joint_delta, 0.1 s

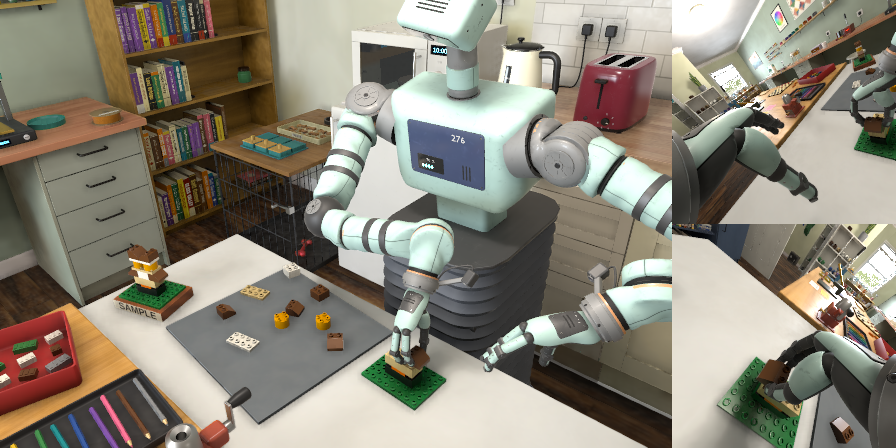R joints 68 1 -65 91 55 -116 130, 436 164 76, 0 17 -99, 100 -3 -1, 27, tips 13 19 104, 18 58 105, 3 59 105. L joints 5 74 13 109 125 -63 -2, 465 357 200, 10 -39 -91, -82 48 -30, 81, tips 13 10 103, 18 -89 104, 3 -90 105. Torso joints 193. Base. Camera 1036 581 739, -62 -62 -48, -69 72 -5

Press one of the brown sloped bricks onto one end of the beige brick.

R500493496489496496504486t501511497i500492498m500496499 Lt500500500i500500500m500500500 B500500500
